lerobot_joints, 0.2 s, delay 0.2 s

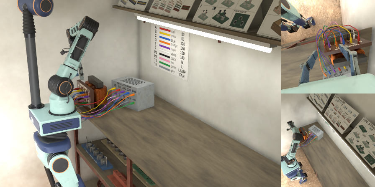R joints -12 34 70 100 -39 71 92, 268 412 270, 9 -1 -100, -1 100 -1, 89. Torso joints 422. Base. Camera -510 -1988 966, 43 84 -31, 89 -46 -1
{"j1.pos": -11.6, "j2.pos": 34.2, "j3.pos": 70.5, "j4.pos": 100.1, "j5.pos": -39.4, "j6.pos": 71.4, "j7.pos": 92.1, "grip.pos": 65, "t1.pos": 422.3, "forward.pos": 0.0, "left.pos": 0.0, "turn_left.pos": 0.0}

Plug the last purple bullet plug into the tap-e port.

{"done": true}
